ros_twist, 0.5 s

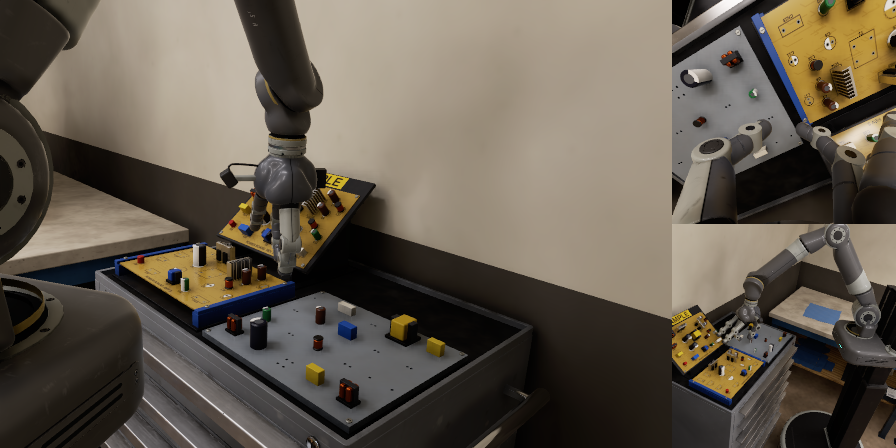R 611 -30 91, 7 4 -100, 85 52 8, 32, tips 0 -29 176, 30 124 157, 0 26 178, -30 125 157. Base. Camera -177 -329 378, 93 25 -26, 27 -96 5

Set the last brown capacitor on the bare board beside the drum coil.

twist: {linear: {x: -0.062, y: -0.145, z: -0.064}, angular: {x: 0.00, y: 0.00, z: 0.00}}
gripper: {position: 0.032}
thumb: {thumb_x: 0.000, thumb_y: 0.000, thumb_z: 0.000}
index: {index_x: 0.000, index_y: 0.000, index_z: 0.000}
middle: {middle_x: 0.000, middle_y: 0.000, middle_z: 0.000}
ring: {ring_x: 0.000, ring_y: 0.000, ring_z: 0.000}
cmd_vel: {linear: {x: 0.000, y: 0.000}, angular: {z: 0.000}}
